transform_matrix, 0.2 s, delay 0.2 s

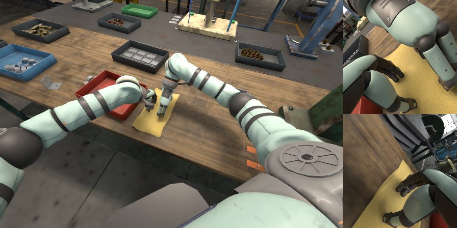R 474 -184 14, 8 9 -99, -70 71 1, 44, tips 12 11 104, 18 66 105, 3 68 105. L 523 -141 13, -4 -5 -100, -71 71 -1, 44, tips 12 -11 105, 18 -67 105, 3 -68 105. Camera 131 -34 496, 52 -29 -80, -42 -91 5
right matrix: -0.705 -0.704 0.082 0.474 -0.698 0.710 0.095 -0.184 -0.125 0.010 -0.992 0.014; gripper: 0.044; thumb: 0.012 0.011 0.104; index: 0.018 0.066 0.105; middle: 0.003 0.068 0.105
left matrix: -0.704 -0.709 -0.043 0.523 -0.707 0.705 -0.052 -0.141 0.068 -0.006 -0.998 0.013; gripper: 0.044; thumb: 0.012 -0.011 0.105; index: 0.018 -0.067 0.105; middle: 0.003 -0.068 0.105

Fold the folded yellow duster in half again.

right matrix: -0.705 -0.704 0.083 0.474 -0.698 0.710 0.091 -0.184 -0.123 0.007 -0.992 0.009; gripper: 0.042; thumb: 0.013 0.014 0.105; index: 0.018 0.066 0.106; middle: 0.003 0.065 0.105
left matrix: -0.703 -0.709 -0.047 0.523 -0.708 0.705 -0.049 -0.141 0.068 -0.001 -0.998 0.008; gripper: 0.042; thumb: 0.013 -0.013 0.104; index: 0.018 -0.065 0.105; middle: 0.003 -0.066 0.105
